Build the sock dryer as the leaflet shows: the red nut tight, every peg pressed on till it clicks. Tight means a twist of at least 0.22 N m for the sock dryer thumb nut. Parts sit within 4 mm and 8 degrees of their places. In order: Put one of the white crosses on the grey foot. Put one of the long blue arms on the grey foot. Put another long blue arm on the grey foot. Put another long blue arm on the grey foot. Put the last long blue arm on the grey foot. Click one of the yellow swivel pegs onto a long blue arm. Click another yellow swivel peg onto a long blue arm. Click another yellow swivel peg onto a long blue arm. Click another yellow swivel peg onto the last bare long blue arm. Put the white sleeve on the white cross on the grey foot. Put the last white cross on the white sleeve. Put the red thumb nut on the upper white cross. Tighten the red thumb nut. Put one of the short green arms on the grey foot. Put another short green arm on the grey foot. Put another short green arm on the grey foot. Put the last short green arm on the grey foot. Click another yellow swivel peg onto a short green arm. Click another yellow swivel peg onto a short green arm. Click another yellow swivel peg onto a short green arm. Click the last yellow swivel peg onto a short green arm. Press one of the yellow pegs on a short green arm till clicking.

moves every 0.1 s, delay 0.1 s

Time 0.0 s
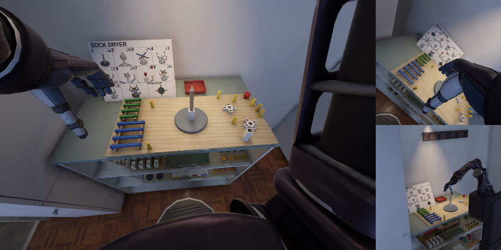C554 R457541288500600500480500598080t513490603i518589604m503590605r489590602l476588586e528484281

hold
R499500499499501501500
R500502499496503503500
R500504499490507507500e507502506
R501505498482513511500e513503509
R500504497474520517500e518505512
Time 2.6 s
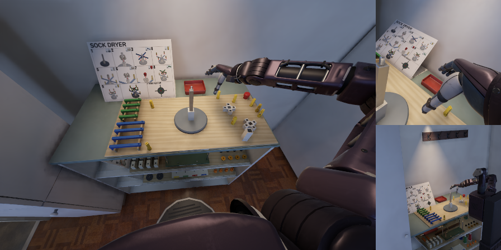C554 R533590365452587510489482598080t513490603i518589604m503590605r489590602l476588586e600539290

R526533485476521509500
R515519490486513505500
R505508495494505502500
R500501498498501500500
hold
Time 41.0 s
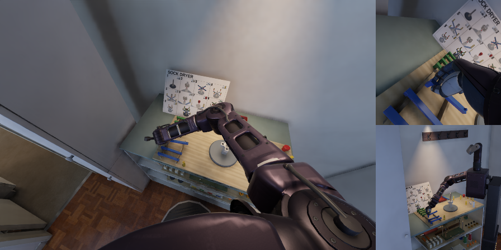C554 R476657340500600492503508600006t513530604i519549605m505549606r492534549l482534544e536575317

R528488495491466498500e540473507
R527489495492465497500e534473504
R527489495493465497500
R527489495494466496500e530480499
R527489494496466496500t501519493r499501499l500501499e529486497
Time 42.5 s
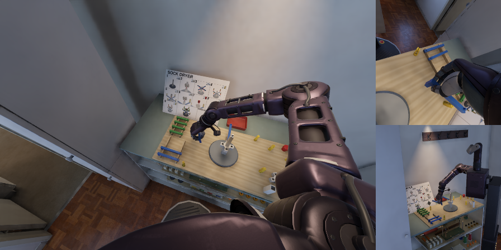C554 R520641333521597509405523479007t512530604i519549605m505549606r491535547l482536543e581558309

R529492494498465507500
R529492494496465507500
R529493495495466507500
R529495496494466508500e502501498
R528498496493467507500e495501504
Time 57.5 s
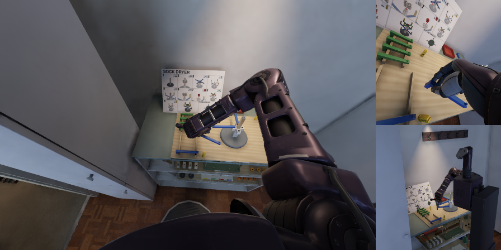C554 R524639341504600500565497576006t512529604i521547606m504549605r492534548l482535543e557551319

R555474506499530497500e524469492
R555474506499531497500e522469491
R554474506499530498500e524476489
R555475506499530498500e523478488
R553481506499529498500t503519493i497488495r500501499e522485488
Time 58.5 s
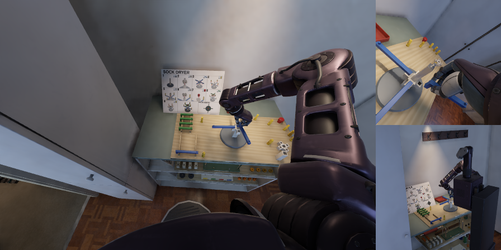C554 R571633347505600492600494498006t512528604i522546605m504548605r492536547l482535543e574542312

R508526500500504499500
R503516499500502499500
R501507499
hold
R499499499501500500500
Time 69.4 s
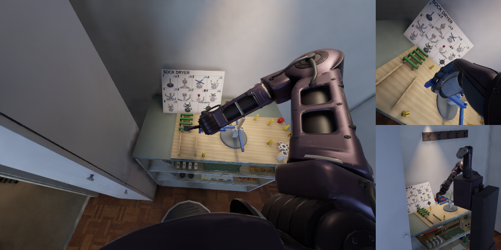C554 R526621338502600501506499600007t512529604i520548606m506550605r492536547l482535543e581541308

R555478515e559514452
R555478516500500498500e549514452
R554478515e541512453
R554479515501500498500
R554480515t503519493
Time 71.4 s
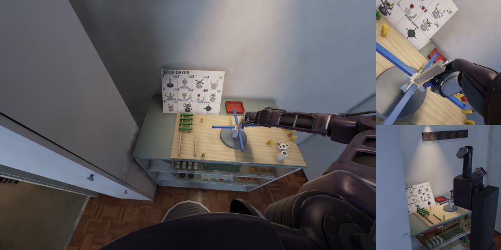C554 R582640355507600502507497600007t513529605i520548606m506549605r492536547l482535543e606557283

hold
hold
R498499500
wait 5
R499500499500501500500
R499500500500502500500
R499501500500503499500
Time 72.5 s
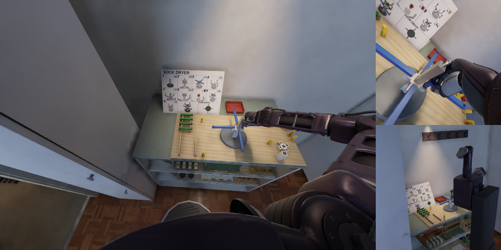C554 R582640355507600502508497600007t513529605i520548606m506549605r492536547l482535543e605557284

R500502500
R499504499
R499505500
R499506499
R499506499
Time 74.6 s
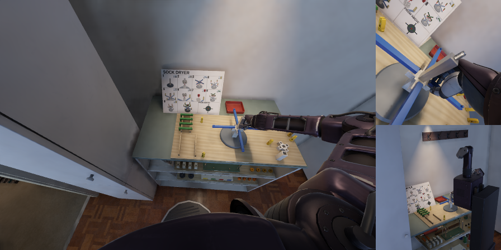C554 R582646355508600502510497599019t513523604i520555605m506556605r492535548l481535544e603560286

Rt500499500r500498504l501498504
Rr500500505l500499503
hold
R499496500l500500501
R499490499i499499500r500500502l501499502
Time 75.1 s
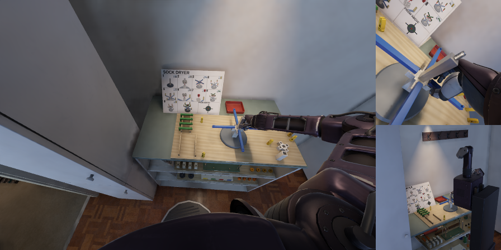C554 R582646355508600502510497599021t513522604i520557605m506556605r492534554l481533548e604560286

R499479499
R499467499
R499454500
R498445500
R492443503499501501500
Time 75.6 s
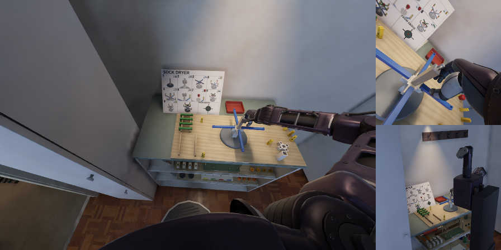C554 R582628355508600503510497599021t513522604i520556605m506556605r492534556l482532550e608554279

R485448507
R474459513499502501500
R465475518
R457494523500503501500
R454511525500503502500e471498541
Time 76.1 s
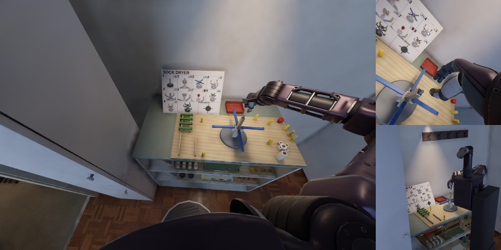C554 R569611362506600501513498599021t513522604i520556605m506556605r492534556l482532550e604550287

R453523525500503502500e466502543
R453528525500503501500
R453531524500503501500
R453532524500503502500
R453531523500503502500
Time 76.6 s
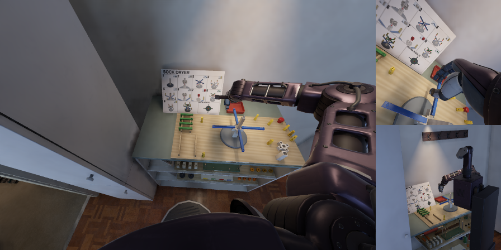C554 R548623373504600500518500598021t513522604i520556605m506556605r492534556l482532550e584554307

R454531523501503502500
R457533521501503502500
R463538518501503502500e452527516
R473541513e457528510
R484542508
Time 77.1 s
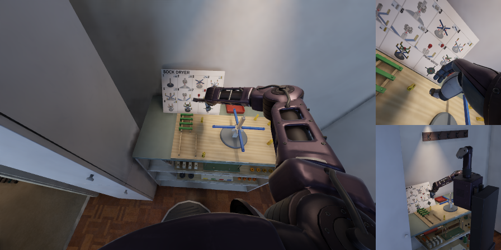C554 R526643385500600499523501597021t513522604i520556605m506556605r492534556l482532550e561567316

R493536503
R498526500
R500515499
hold
hold
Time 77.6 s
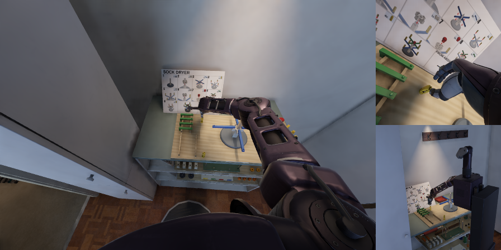C554 R524655386500600500523500597021t513522604i520556605m506556605r492534556l482532550e553576316

hold
hold
hold
R501499498
hold
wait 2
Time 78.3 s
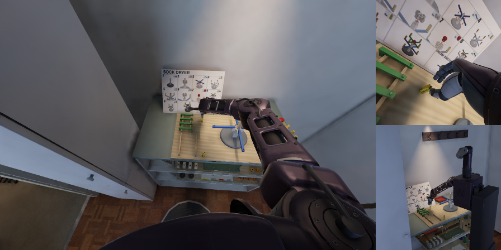C554 R525655386500600500523500597021t513522604i520556605m506556605r492534556l482532550e554575316

hold
Rt500497501i500505501m499497498
Rt500487502i499516502m499486488
Rt500476501i497526500m499482475
Rt500472498i494527497m500485466
Rt500479497m500494471
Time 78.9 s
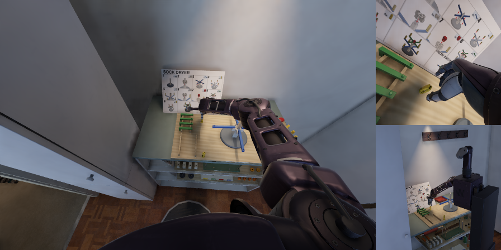C554 R525655386500600500523500597046t512500606i517581606m504537580r492534556l482532550e554575316

Rm501498485
Ri498502499
Rm500500497
Rt500505501i499492501m500501498
R499500499t500516501i500483501
R499501499500501500500i500484501
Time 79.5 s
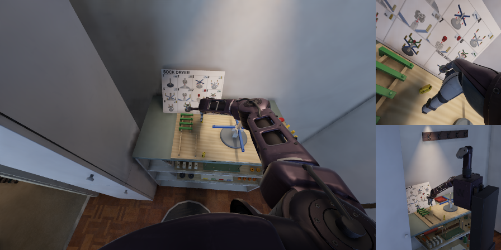C554 R525655386500600500523500597050t512496604i512580605m505537563r492534556l482532550e554576316

R499502499t500512500i500487500
R499503499t500512500i500487500
R499506498t500514500i500487500
R499508498t500512500i500490500
R499512499500501500500t500509500i500495500
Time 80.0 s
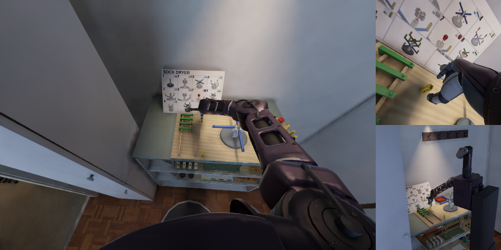C554 R525657386500600500524500597021t512515605i513560605m505537563r492534556l482532550e552578315

R499515499t500500499i500497500
R499517499t501505499i501491499m500500498r500500498l500501499
R499514499t500501500i500499500m500500499r499500500l500501500
R500510498t500506500i500496499r500500499l500500499
R499505498t500500501i500504501m500500501r500500501l500500501
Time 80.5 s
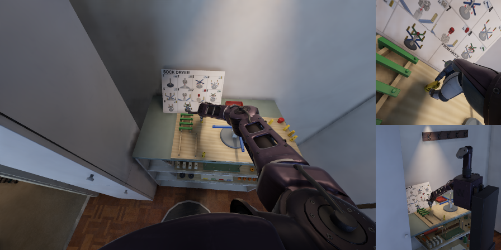C554 R525665386500600500525500597010t513522604i513554605m505537561r491534555l482533550e547583314

R499502499i500503500
hold
hold
Rt500506500i500497501
hold
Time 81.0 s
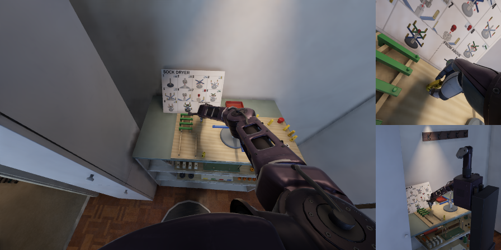C554 R525666386500600500525500597011t513523605i513556605m505537562r492534556l482533550e547584313

Rt500506500i500496500
Rt500506500i500493500
Rt500506500i500493500
Rt500506500i501493500
Rt500505498i501495498r500500499l500500499
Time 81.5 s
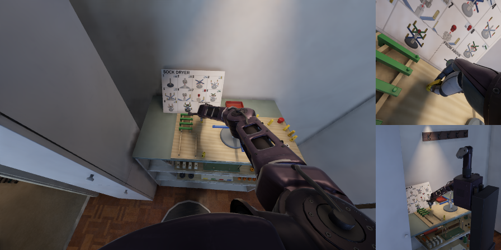C554 R525665386500600500525500597002t513529606i513550607m505537562r492534556l482533550e547584313

Rt501510496i502491496m500500498r500500498l500500498
Rt501514494i502487494m500500497r500500497
Rl501500498
Rm500500497r500500498l501501498
Rt502512496r500500498
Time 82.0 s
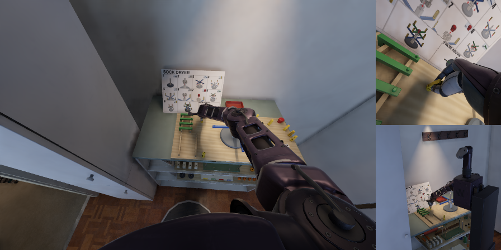C554 R525666386500600500525500597000t512530604i513549605m505537559r492534553l482533548e546584313

Rm500500497r500500498l500500498
hold
R500496497i502488496m500500497r500500498l500500498
R502492495500499500500
R505484489500498499500e525482504
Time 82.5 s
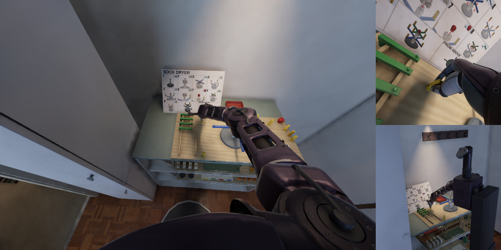C554 R525664385500600500524500597001t513530604i513550606m505537555r492534550l482534545e549583314

R507475482500497499500m500500498r500501498l500501498e535473504
R510464475500496499500
R513456470499494500500
R515453465498493500500
R516454463498493499500m500501499r499501499
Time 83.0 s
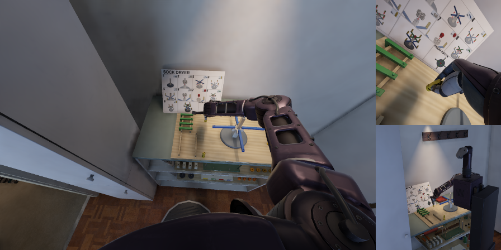C554 R531647373501600500516500599001t513530604i513550606m505537553r492535548l482535543e571567312

R515461463499494499500e541472483
R514470466499494499500e535477482
R511481472498495499500
R508491479498496499500
R505497487
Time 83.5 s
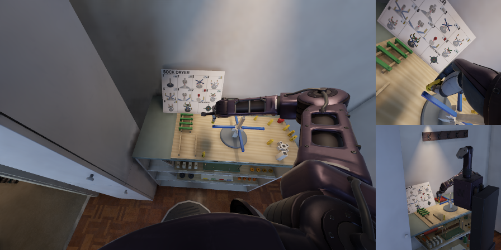C554 R537634359503600499507501600001t513530604i513550606m505538552r491536547l482535543e586558305

hold
R499499498
hold
hold
hold
R499500499501500500500
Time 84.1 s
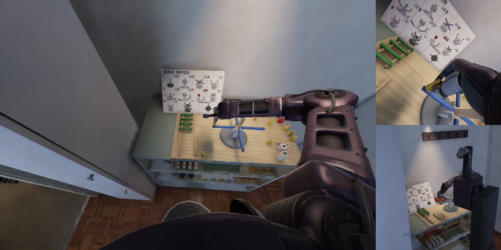C554 R538634357503600498507502600001t513530604i513550606m505538552r491536547l482535543e587558304

R499501499502500499500
R499502498503500499500
R498503498503500499500
R499504498503500499500
R499505498
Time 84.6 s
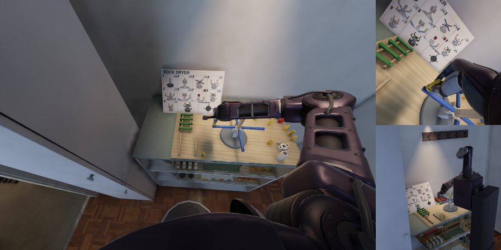C554 R538635357504600502507498600001t513530604i513550606m505538552r491536547l482535543e587559304

R499505499
R499505499
R499506499
R498506499
R498506499
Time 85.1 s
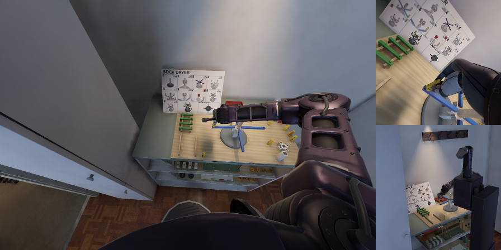C554 R538639357504600503507497600001t513530604i513550606m505538552r491536547l482535543e586561305

R498506499
R498506499
R498506499
R498506499
R498507499
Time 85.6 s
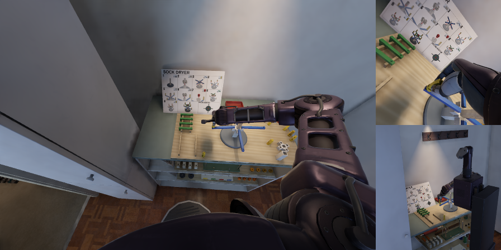C554 R537641357504600503507497600001t513530604i513550606m505538552r491536547l482535543e585563305

R498508499
R499508499
R499509499
R500509499
R500510499
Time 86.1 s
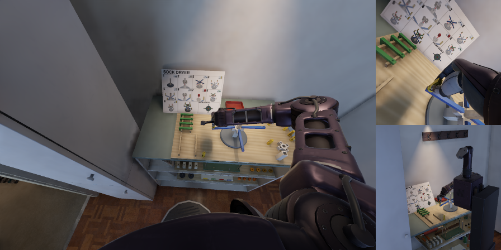C554 R537644358504600503507497600001t513530604i513550606m505538552r491536547l482535543e584565306

R500509499
R501500499
hold
hold
hold
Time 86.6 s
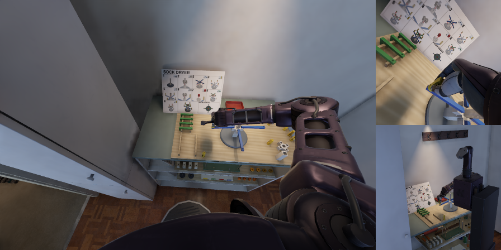C554 R537643358504600503507497600001t514530604i513550606m505538552r491536547l482535543e585564306

hold
hold
R501500499
R502497499
R502494499
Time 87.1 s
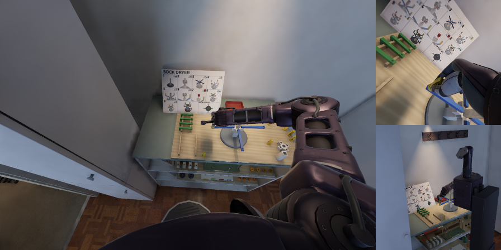C554 R537642358504600503507497600001t513530604i513550606m505538552r491536547l482535543e585564305

R500494499
R499495499
hold
hold
hold
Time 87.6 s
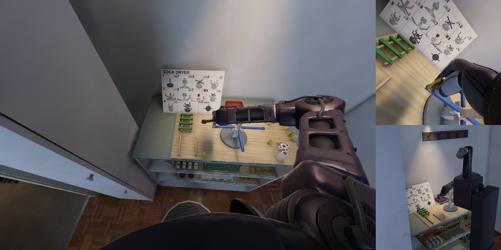C554 R538640357504600503507497600001t513530604i513550605m505538552r491536547l482535543e586563304

Rt500509497i502490496
Rt500503499i501497499
Rt500499500i500501500
Rt500497500i499503500
Rt500495500i499505500
Rt500493500i499507500m500499504r500500501l500499501
Ri500504500m500499503r500498505l500498505
Rt500497500m500499506r500500504l500499503
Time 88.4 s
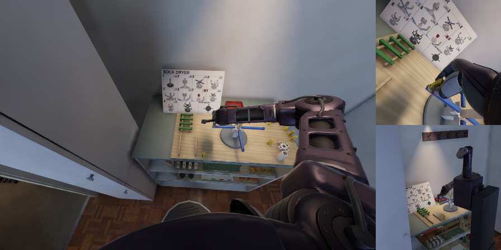C554 R537640357504600503507497600012t513523605i512557606m506537555r491535549l482534545e586563304

Rm500500503r500499503
Rr500500502l501500501
Rm500499503
R499499499r500500502
R499498499m500499503l500500501
R500495499r500500502l500500501
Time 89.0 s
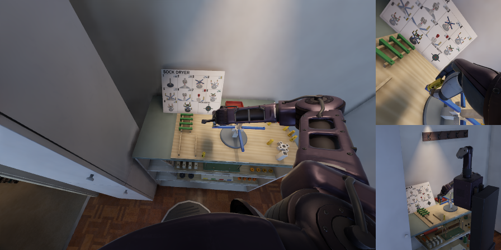C554 R538640357504600503507497600012t513522605i513557606m506536560r491534553l482533548e586563304

R502491498500501500500l500500501
R507485495500504500500m500501501l500500501
R514480491500507500500l500500501
R524476486500511501500l500500501
R533475482500515501500
